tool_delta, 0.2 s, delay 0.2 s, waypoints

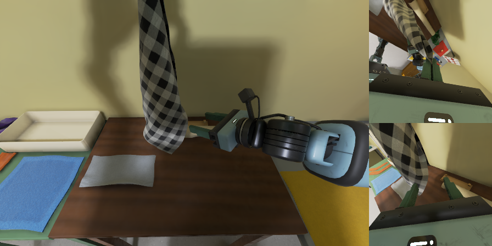R 51 305 312, -69 38 62, 67 0 74, 64. L -49 -24 331, 54 83 15, 64 -52 57, 2. Base. Head 0 45. Camera 1336, 0 70 71, 100 0 0

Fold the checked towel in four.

R500515512522500491500 L499500500500500500501 B500500499 E501498
